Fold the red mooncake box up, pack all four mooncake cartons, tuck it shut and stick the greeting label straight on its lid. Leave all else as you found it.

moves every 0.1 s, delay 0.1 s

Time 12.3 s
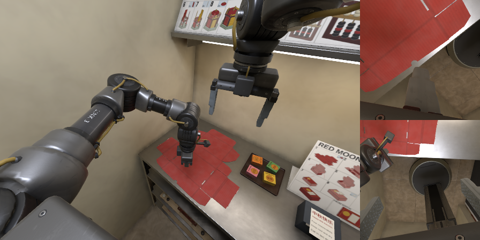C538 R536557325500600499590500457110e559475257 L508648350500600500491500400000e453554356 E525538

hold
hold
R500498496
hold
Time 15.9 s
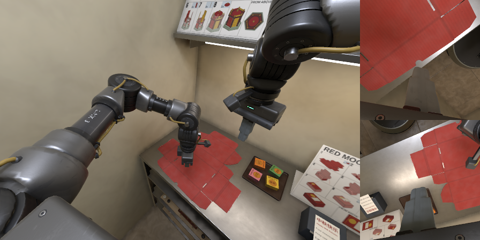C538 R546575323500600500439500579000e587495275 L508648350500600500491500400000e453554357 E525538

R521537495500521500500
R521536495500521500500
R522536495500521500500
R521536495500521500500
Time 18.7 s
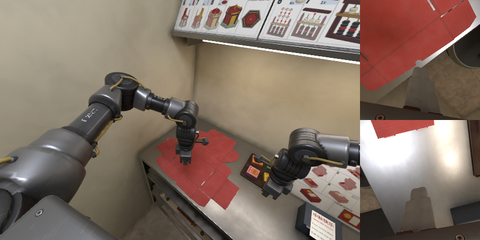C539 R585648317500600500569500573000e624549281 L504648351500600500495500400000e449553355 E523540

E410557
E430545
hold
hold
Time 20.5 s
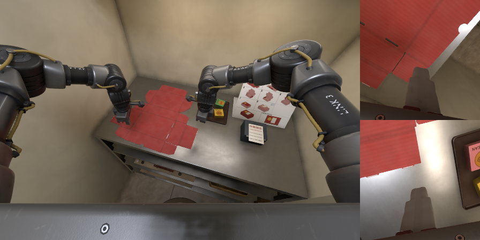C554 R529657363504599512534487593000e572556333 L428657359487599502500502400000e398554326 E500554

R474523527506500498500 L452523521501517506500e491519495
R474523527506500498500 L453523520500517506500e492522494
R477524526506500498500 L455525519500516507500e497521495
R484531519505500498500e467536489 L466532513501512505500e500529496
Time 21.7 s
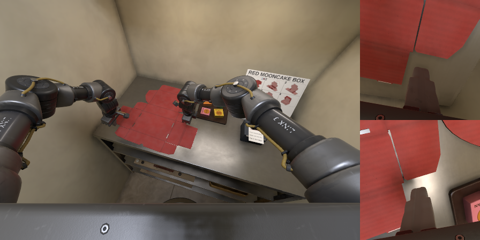C554 R515678379509597524533474591000e547577328 L400678371476597509465500406000e396572323 E500554

L500500501
L500500501
hold
R500500500
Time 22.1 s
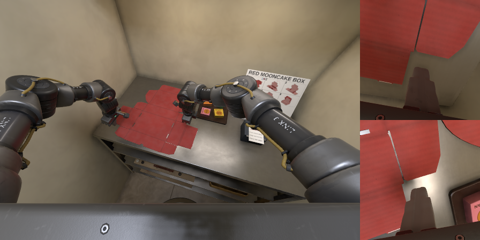C554 R515678379509597524533474591000e547577328 L400678371476597509465500406000e396572322 E500554

hold
hold
R499512498 L502511500
R499521497500501500500 L504520500
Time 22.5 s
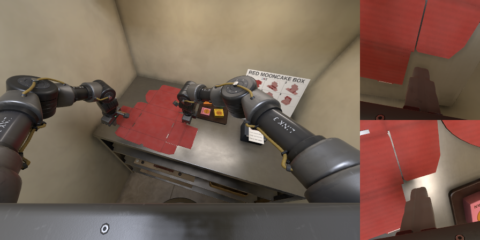C554 R515678379509597524533474591000e547577328 L400679371476597509465500406000e396572323 E500554

R499522497 L504521500
R500512500e496514494 L502512501
R500506500 L500506500
R500505499 L500504500
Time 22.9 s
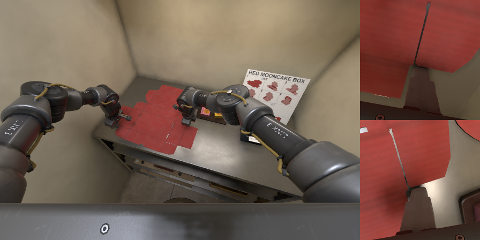C554 R514685378509597524534474590000e544583325 L401685371476597509465500406000e400577322 E500554

hold
hold
hold
R506501498499498500500 L506501490499498500500
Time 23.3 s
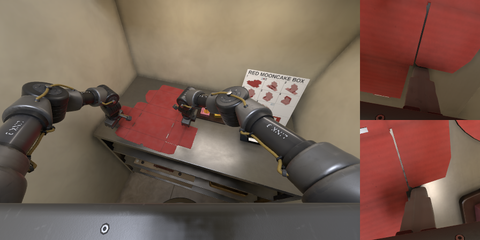C554 R514685379509596525534474590000e543584325 L401685372476597509465500406000e400577323 E500554

R511499496500496500500 L512499480500496500500
R515499495500495500500 L516498474499496500500
R516499495500495500500 L516498475500496500500
R514499495500496500500 L516498478500496500500
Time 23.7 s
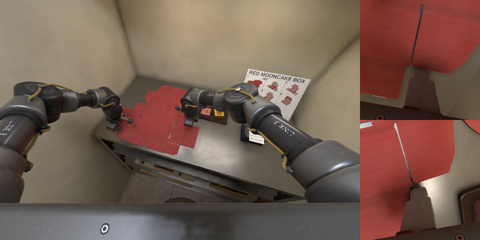C554 R518685377508597525530474592000e550582326 L405685364475597508469500405000e397576321 E500554

R512499495500496500500 L514500479500495500500
R510499495500496500500 L513501480499496500500
R511500496500496500500 L513501479499496500500
R512500496500496500500 L514500479500496500500
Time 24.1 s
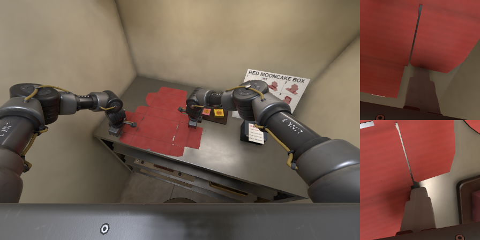C554 R522685375507596525525474593000e557581328 L410685357475597506475500403000e395577321 E500554

R512500495499496500500 L515500478500496500500
R511500495499495500500 L515501479500495500500
R510500495500495500500 L515502479499495500500e504502501
R510500496500496500500 L514502480500496500500
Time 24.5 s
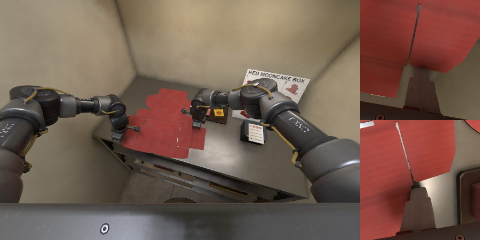C554 R527685374505597525519474595000e563580329 L415685349474596505481500402000e394578320 E500554

R510500496500496500500 L515502480500496500500
R510500496500496500500 L515502480500496500500
R510500495500496500500 L516503479499496499500
R510500496500496500500 L515504478499496499500
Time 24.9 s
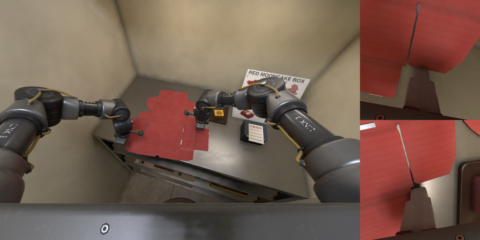C554 R530685372504597526514474596000e568579329 L421685341474596504486501401000e396579320 E500554

R510500496500496500500 L515505478499496499500
R509500496500496500500 L515505477499496500500
R509500496500496500500 L516506476498496499500
R507500496 L510502486
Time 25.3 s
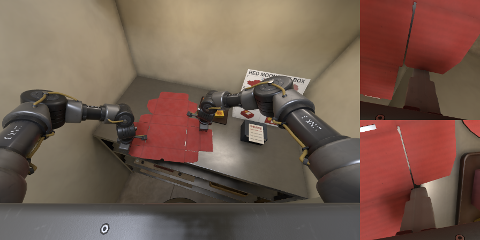C554 R534685370503596526509474596000e573578329 L427686333474597502491500400000e398582320 E500554

Re502496501 L505500494500499500500
hold
R499500500
L499500501
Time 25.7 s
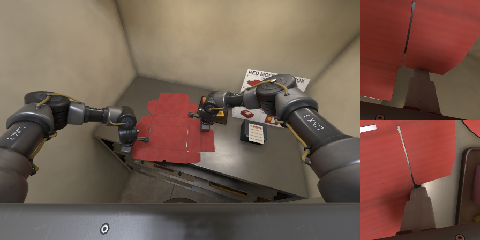C554 R535685370502596526507474596000e575577329 L428687331474597502493500400000e399583320 E500554

R500500500498500500500
R499501501492500501500 L500500499
R497501501486500501500 L500500497
R493501501486501501500 L500500493
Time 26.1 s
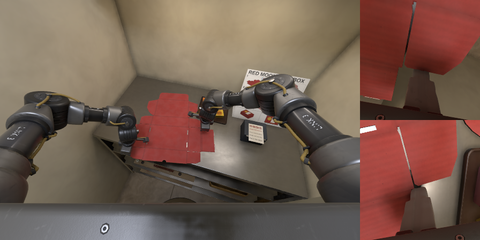C554 R535685370501598520507480598000e573577330 L428687331474597502493500400000e398583320 E500554

R491500500491501501500 L499500491
R493500500496500501500 L500500492
hold
R499500499499500500500
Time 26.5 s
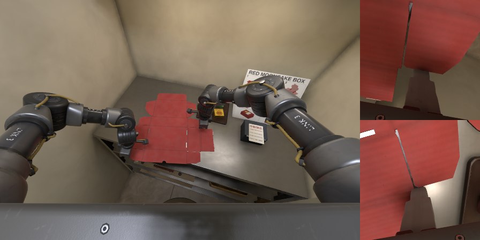C554 R533685370501600509508491599000e567578329 L428687328474597502493500400000e398584319 E500554

R499500499
R499500499500500500500
hold
hold
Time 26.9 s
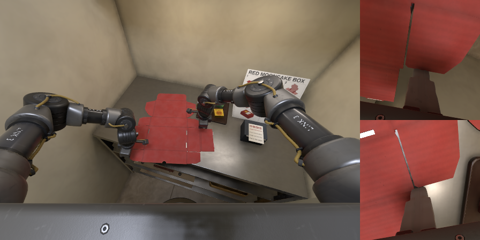C554 R533685370501600508508492599000e566578329 L428687328474597502493500400000e398584319 E500554

R499500500
R501499502501499500500 L502495501500500499540
R505494507505497500500 L504479504500500498540e499478508
R509489512508494499500 L508465510500500495540e496464511
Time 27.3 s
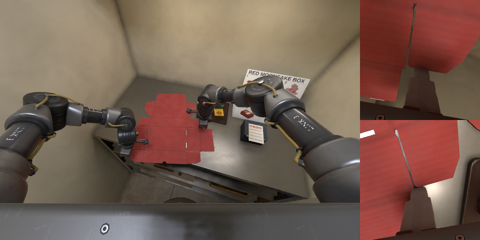C554 R533685371501600509507491599000e566578330 L428686328475597502493500400000e398584319 E500554

R509490510506491499500 L521469521499499490540e496468509
R505495505502489499500 L535485531498499484540
R500499501499488499500e501501499 L542496537497499481540
R498499501498488498500 L543499540498499480540e503507499
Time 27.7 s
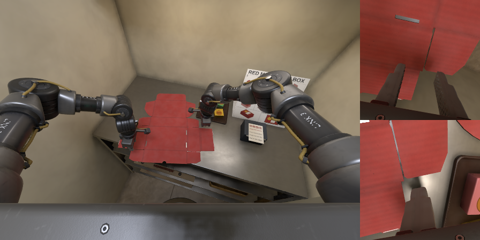C554 R535682374500599516495484599000e570574331 L437676337489599500494499400049e396573323 E500554

R499499501498488498500 L544499540498499480540e507509500
R500499500498488498500 L544499539499499480500e511510502
R500499500498488499500 L546497539499499480500
R500500500498488499500 L545499538499499480500
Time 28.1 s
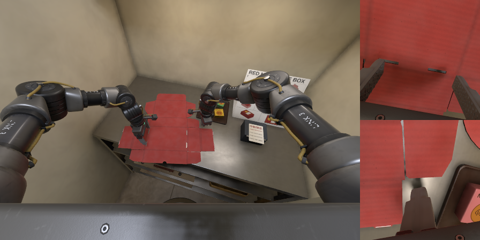C554 R535682374501599513479487597000e569574330 L455676352515599497495498400097e400576323 E500554

R500500500498489499500 L544501538498499481500
R500499500498490498500 L539506536499499483500
R499499500499493499500 L530516526499500488500
L519524516500500494500
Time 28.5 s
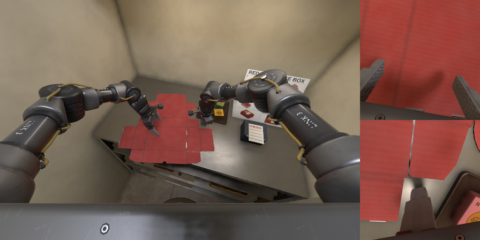C554 R535682374501599511465490593000e567574331 L470677366538593495495497400097e410581325 E500554

L508521507
L503513502
L499507499
L499506498
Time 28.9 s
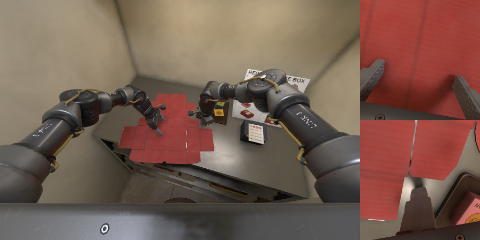C554 R535682374500599511464490593000e567573331 L474683369540591495495497400097e420586325 E500554

hold
L499504498
hold
hold
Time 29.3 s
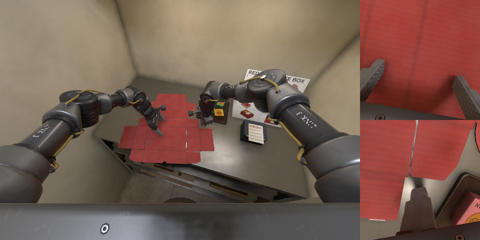C554 R535681374500599511464490593000e567573331 L474684369541591496495498400097e420587325 E500554

R500501501499500500500 L499504498
R501506503496499500500 L498508497
R502511504493498500500 L498512496
R499512504493499500500 L498513495
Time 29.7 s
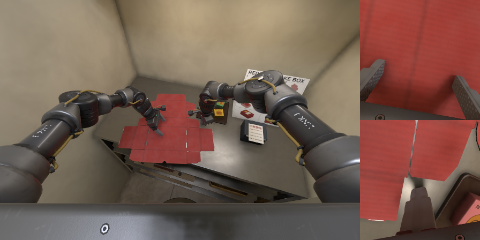C554 R535683375500600508463493593000e565574331 L474684369541591497495499400096e419587326 E500554

R495509503e483515494
R492505503 L498513495
R492503502
R492501502 L499513495
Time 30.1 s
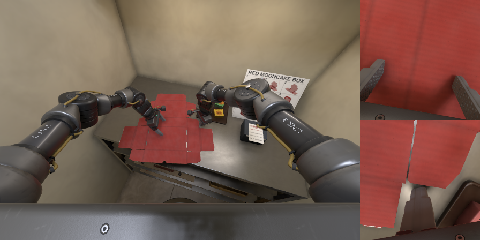C554 R533685376500600503463497593000e558580329 L474684369541591498495500400096e419587325 E500554

R494501501 L500513495
R494501501500499500500 L500513495497501501500
R494501501
hold
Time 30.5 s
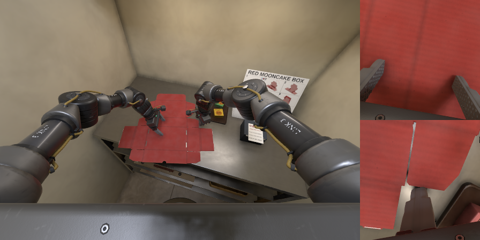C554 R533685376501600503463497593000e556580329 L473684370541591498495500400096e418587326 E500554

hold
R493501501
R492501501 L501513495
R492501501501500501500
R492500501504499501500
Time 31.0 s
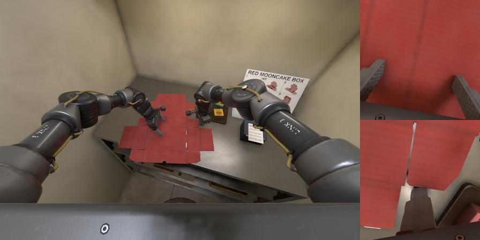C554 R532685376502600504463497593000e555580329 L473684370541591498495500400096e418587326 E500554

R493500502508499502500
R497500502511500501500
R499499503513500501500
R500498502514500500500
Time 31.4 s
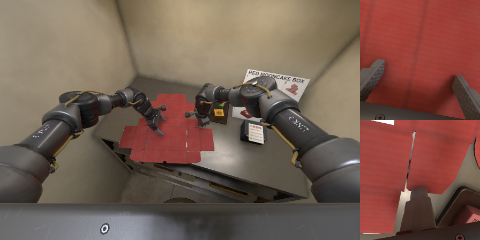C554 R531685376501599515462487592000e562578330 L474684370541591498495500400096e419587326 E500554

R499497502514500500500
R499497502513501500500
R499498502509507502500 L500513495
R500499501504514505500
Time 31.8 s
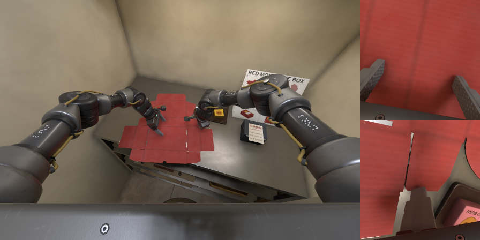C554 R531683376502595533463470588000e570577331 L474684370541591498495500400096e419587326 E500554

R499499500500519507500 L500513495
R500499500499520508500
R499497500500520507500
R498495500500519507500 L499513495
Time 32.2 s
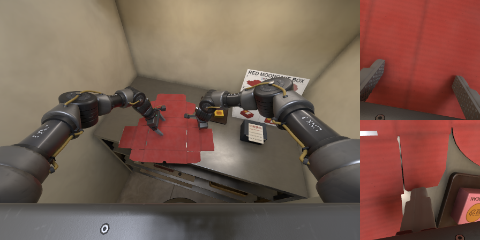C554 R531682375501594534488466593000e573579330 L474684370541591498495500400096e419587326 E500554

R493490502499516506500 L499513495497500501500
R489485504497512504500
R483481505495506502500
R480480504493501500500e479484506 L498513495
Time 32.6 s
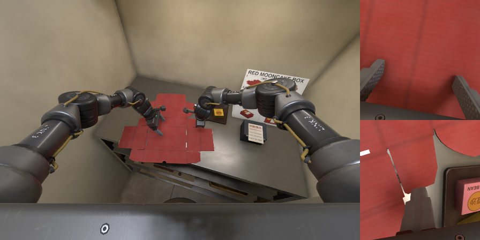C554 R527677375501595532509468594000e574579330 L473684369541591498495500400097e418587326 E500554

R476481504491497500500e472484506
R472484503491496500500e465487505
R468490503492495502500
R465497502494496505500
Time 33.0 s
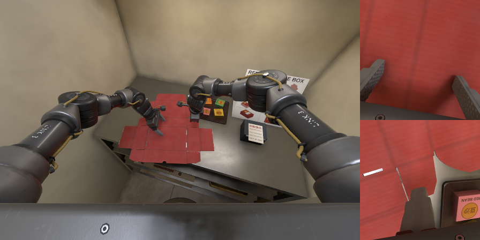C554 R518670376500598522506478597000e564573332 L474684369541591498495500400097e418588325 E500554

R465505503496496511500
R466512503498497515500
R472519503500498517500
R475523503501499518500
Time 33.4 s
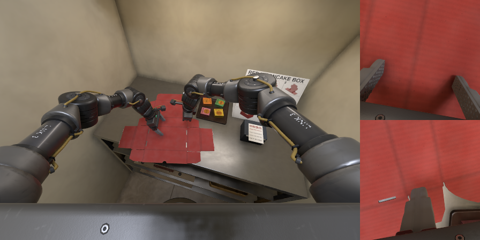C554 R505672376485597517504483599000e558575331 L474684369542591498495500400097e419588325 E500554

R481526503501499517500
R485526502501499515500
R491521502501499510500
R496512499500500504500
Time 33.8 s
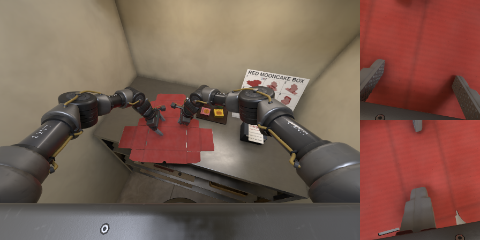C554 R498681376465592518506483598000e561585328 L474684369542591498495500400097e418588325 E500554

R499498484500501497500
R499488465499501492500
R497486453498502490500e512487506
R495491450496504490500e502491503
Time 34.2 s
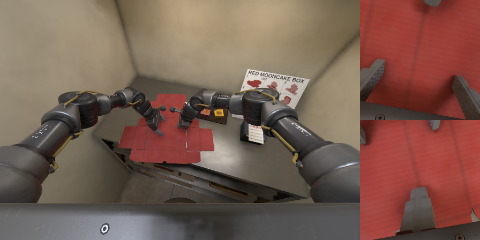C554 R497679368469593518506483598000e565586327 L474684369542591498495500400097e419588325 E500554

R493497448494506491500e491497501
R491499448493507492500
R491500446492507492500
R492500447493506491500
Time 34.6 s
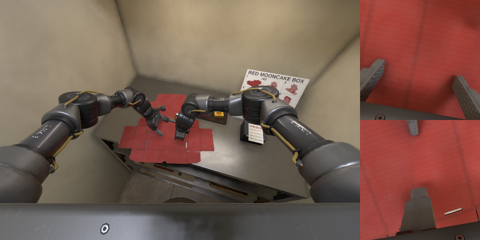C554 R495677348481597513512489599000e564584328 L474684369542591498495500400097e419588325 E500554

R491500447493506491500
R491500448493507491500e471504496
R491501447492507492500e466495498
R492502448493506492500e462488499
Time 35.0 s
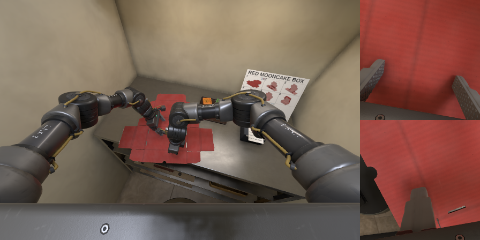C554 R492677327492600506520496598000e555587327 L474684369542591498495500400097e419587325 E500554

R493510455495505493500e467496495
R494518464497503495500e476509491
R497516479
R499508493
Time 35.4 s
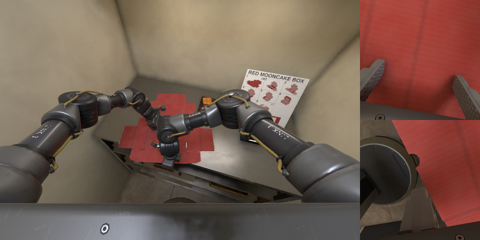C554 R489680310500600501525499597000e543586325 L474684370542591498495500400097e419587326 E500554

R500502501499500500500
hold
hold
R502480506500499500500e502479509
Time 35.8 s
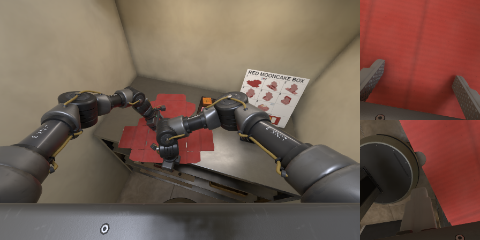C554 R489681309500600500525500597000e542588324 L474684369542591498495500400097e418587325 E500554

R507462513500497500500e505460516
R518465528501493500500e516458518
R529485541501489499500
R536500551501486499500
